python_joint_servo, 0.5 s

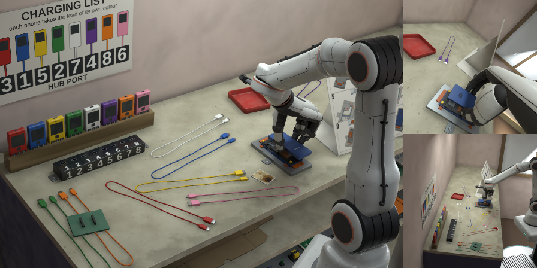R joints 32 7 123 -66 63 93, 390 -360 50, -1 -2 -100, -35 -94 3, 45, tips 20 36 177, 34 102 178, 10 103 178, -14 61 79, -31 59 72. Torso joints 422. Camera -144 1156 1139, 39 -72 -57, -85 -52 8
arm.servo_j([0.550, 0.120, 2.139, -1.155, 1.108, 1.624])
arm.gripper.move(0.045)
arm.move_thumb(0.020, 0.036, 0.177)
arm.move_index(0.034, 0.102, 0.178)
arm.move_middle(0.010, 0.103, 0.178)
arm.move_ring(-0.014, 0.061, 0.079)
arm.move_little(-0.031, 0.059, 0.072)
torso.move(0.422)

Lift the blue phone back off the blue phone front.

arm.servo_j([0.580, 0.108, 2.152, -1.161, 1.086, 1.616])
arm.gripper.move(0.031)
arm.move_thumb(0.025, 0.075, 0.164)
arm.move_index(0.032, 0.083, 0.173)
arm.move_middle(0.008, 0.083, 0.171)
